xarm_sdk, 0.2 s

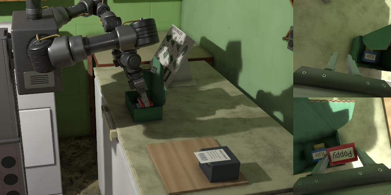R 509 -99 113, 31 -2 -95, -4 -100 1, 84. L 506 193 123, 37 -14 -92, -4 -99 14, 30. Base. Camera 43 -1754 870, 25 88 -40, 96 -27 1
right.set_servo_cartesian([508.6, -98.9, 113.0, 179.5, -18.0, -2.0])
right.set_gripper_position(649)
left.set_servo_cartesian([505.6, 193.4, 122.6, 171.3, -21.7, 1.1])
left.set_gripper_position(230)
base.move(0.0, 0.0, 0.0)

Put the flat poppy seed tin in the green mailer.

right.set_servo_cartesian([510.8, -43.7, 111.5, 179.7, -18.1, -2.1])
right.set_gripper_position(616)
left.set_servo_cartesian([505.5, 193.2, 122.7, 171.3, -21.7, 1.1])
base.move(-0.1, 0.0, 0.0)
